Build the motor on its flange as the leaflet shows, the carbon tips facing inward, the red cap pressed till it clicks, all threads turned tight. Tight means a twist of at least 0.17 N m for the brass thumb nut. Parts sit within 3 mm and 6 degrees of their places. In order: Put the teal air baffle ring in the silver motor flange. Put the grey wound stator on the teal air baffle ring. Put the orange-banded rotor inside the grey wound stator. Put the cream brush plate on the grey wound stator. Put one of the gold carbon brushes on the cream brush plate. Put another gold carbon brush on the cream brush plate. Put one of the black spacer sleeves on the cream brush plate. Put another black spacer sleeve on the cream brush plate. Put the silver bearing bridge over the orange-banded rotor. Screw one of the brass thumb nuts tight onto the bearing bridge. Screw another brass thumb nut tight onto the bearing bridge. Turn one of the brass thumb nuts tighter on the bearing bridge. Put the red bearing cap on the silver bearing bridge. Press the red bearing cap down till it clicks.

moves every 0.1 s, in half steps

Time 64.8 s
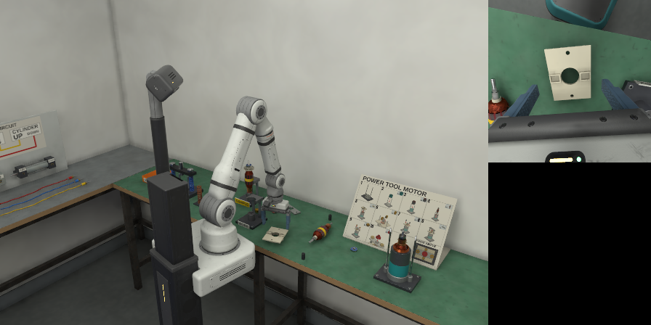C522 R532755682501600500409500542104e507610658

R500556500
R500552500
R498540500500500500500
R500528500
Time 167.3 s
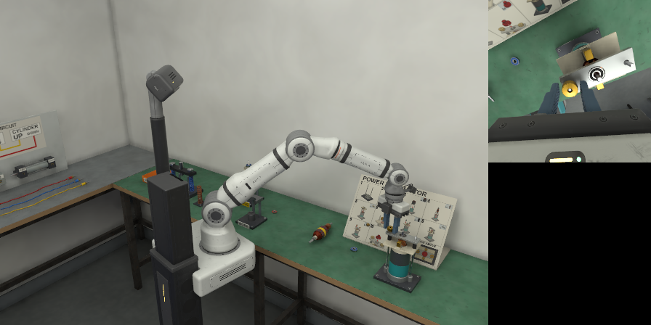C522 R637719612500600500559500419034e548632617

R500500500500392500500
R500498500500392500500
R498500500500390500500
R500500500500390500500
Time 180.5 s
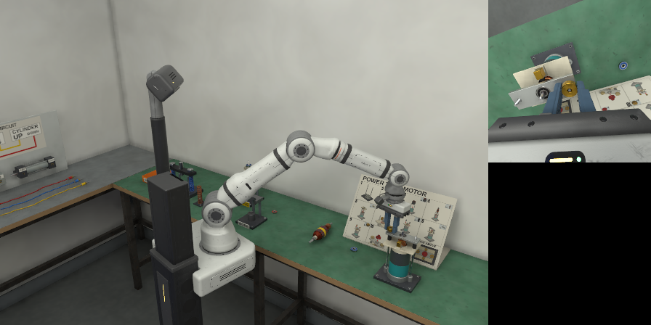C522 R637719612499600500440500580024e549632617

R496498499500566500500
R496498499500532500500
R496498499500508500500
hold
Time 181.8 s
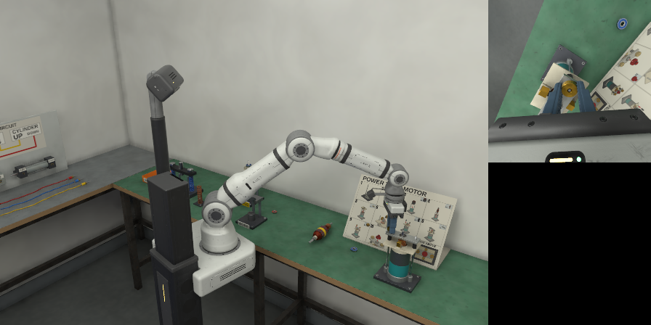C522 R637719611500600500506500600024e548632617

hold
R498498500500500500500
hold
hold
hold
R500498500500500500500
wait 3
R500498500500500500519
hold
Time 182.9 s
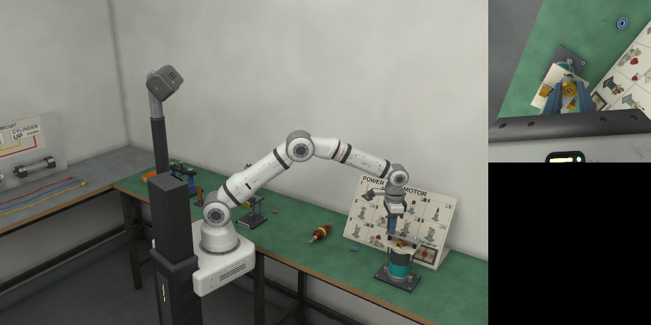C522 R637719611500600500506500600026e548632617

R498500500
hold
R500496500
R499480504500498500500
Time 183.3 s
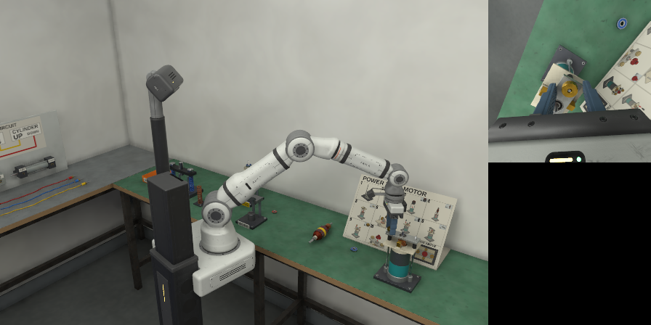C522 R637719611500600500506500600043e548632617

R493464513500496500500
R487458538500488500500
R482460562498480500500
R477464579498472498500
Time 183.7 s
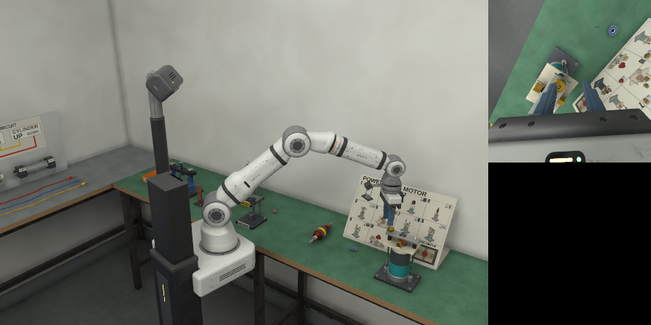C522 R635712617500600500500500600043e545628620

R471468586498464498500
R469472586498462498500
R470476584498462498500
R468482582498462498500
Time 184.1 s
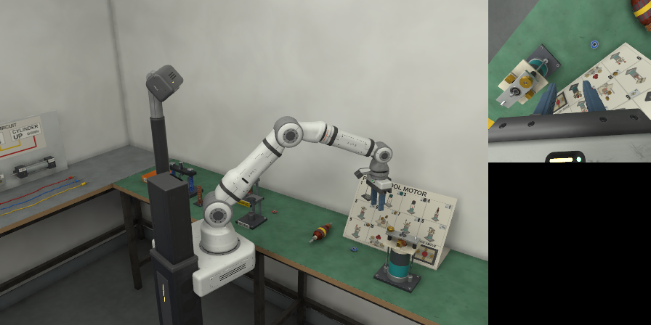C522 R628705636503600499472502596043e538621628

R466484581499460496500
R468486582499460496500
R467490579498462498500
R467494577496462497500
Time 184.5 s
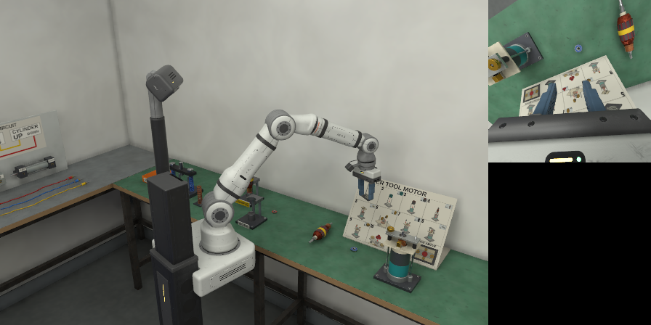C522 R622703651506600498449504586043e531617635

R467494575496462497500
R465496575498462498500
R466498573499462496500
R464500573499462496500
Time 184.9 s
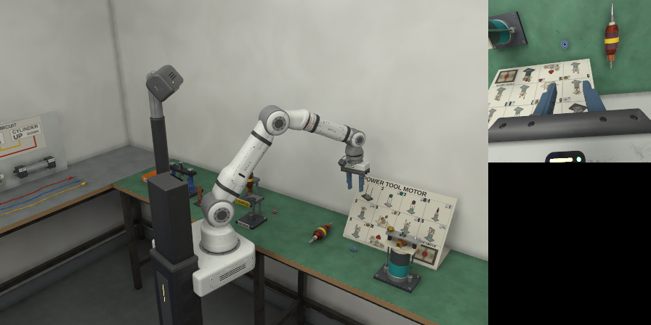C522 R614702669509600498425508566043e526614641

R464500573499462496500
R464502571496462497500
R465504569496462497500
R464504571499462496500
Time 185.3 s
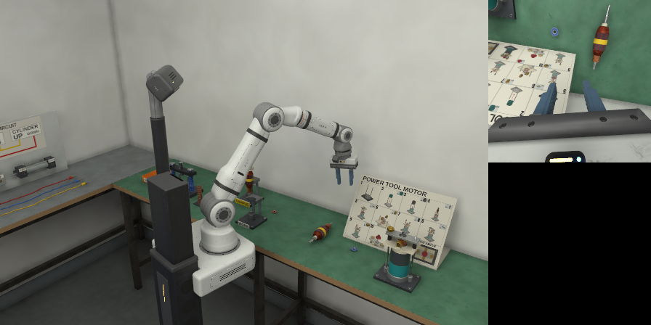C522 R607703684512599499410511543043e521613646

R465504569499462496500
R463506568496462497500
R463508568496462497500
R463508568497460495500
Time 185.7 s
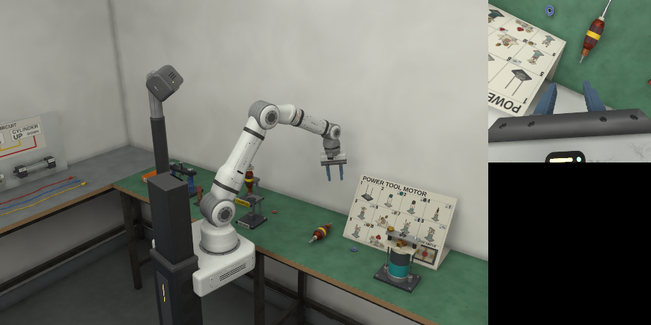C522 R600704697514599500403514519043e518612651

R463508566499460496500
R463510566499462496500
R463512566497462495500
R461510566497462495500
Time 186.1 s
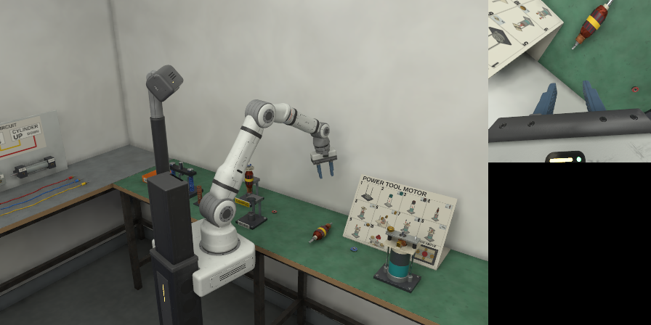C522 R591706712518598503402518488043e514612657

R459510566497462495500
R459512564497462495500
R464512560497466495500
R479506537498480498500
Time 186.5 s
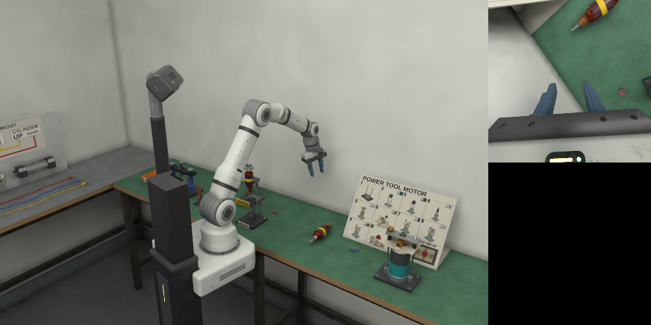C522 R584708724519598505409520464043e512614662

hold
R500500498
hold
hold
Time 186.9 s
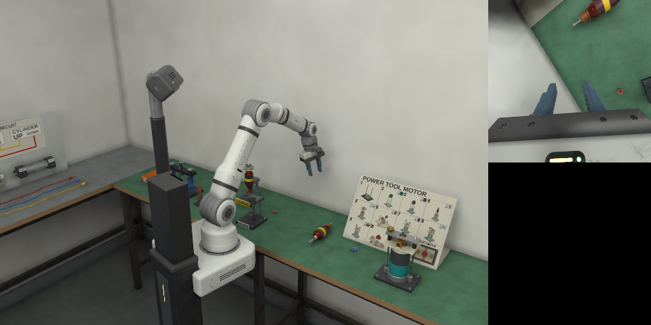C522 R582709727520598506411521459043e511614663

R497500504500496500500
R483504525498484498500
R468510551497470493500
R457514565497462493500
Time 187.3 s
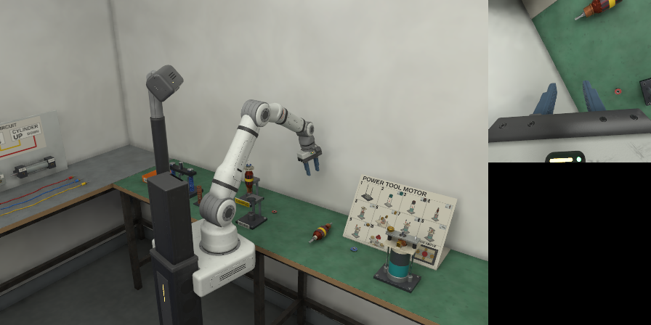C522 R579710733521597507417522449043e510614665

R455516565497462493500
R457516565497462493500
R455516565495462493500
R455518565495462493500
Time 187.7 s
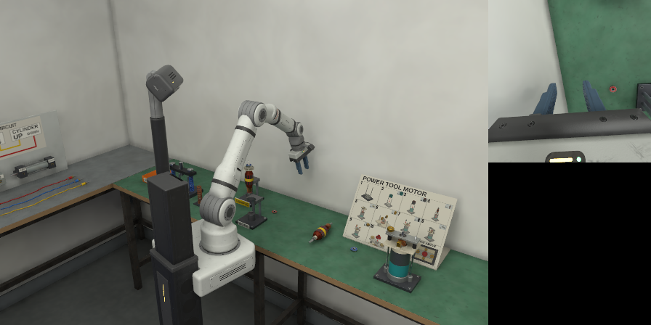C522 R570713746523597510435523428043e507617672

R455516565497462493500
R453518564497462493500
R451520566497462493500
R451520566497462493500
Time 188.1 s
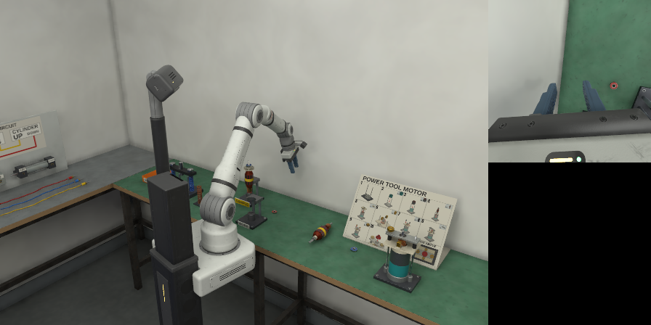C522 R560717760525596515459524412043e504620679

R451522564497462493500
R449520564495462493500
R447522563496462491500
R445524565498462491500
